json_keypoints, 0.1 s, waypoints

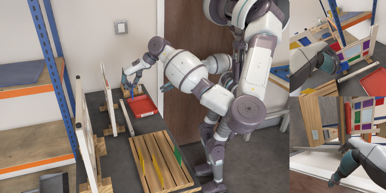R 299 -269 -20, 37 -63 -69, 86 52 -2, 119, tips 21 -14 152, 30 130 154, 6 130 154. L 603 160 256, 8 -20 -98, -99 -11 -5, 0, tips 23 -50 153, 30 -68 151, 6 -69 155. Base. Camera 642 1110 774, -9 -85 -53, -99 13 -4
{"right": {"points": [255.2, -193.1, 62.4, 239.7, -304.4, -18.8, 358.8, -232.7, -20.9], "thumb": [21.4, -13.7, 151.9], "index": [29.9, 129.7, 153.6], "middle": [5.8, 130.3, 154.5]}, "left": {"points": [593.3, 184.0, 372.9, 592.6, 158.8, 255.2, 612.5, 161.1, 256.3], "thumb": [22.6, -49.9, 152.7], "index": [30.4, -68.2, 151.3], "middle": [6.1, -68.7, 154.9]}, "base": [0.0, 0.0, 0.000]}

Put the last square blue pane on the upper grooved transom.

{"right": {"points": [255.6, -192.1, 62.4, 239.9, -303.7, -18.4, 359.0, -232.1, -21.0], "thumb": [21.2, -13.5, 151.9], "index": [30.0, 129.5, 153.6], "middle": [5.7, 130.2, 154.5]}, "left": {"points": [616.9, 141.8, 391.9, 622.5, 117.6, 274.1, 642.1, 120.8, 276.0], "thumb": [25.2, -72.6, 143.7], "index": [29.8, -53.9, 144.6], "middle": [6.3, -59.9, 150.8]}, "base": [-0.8, 0.5, 0.001]}
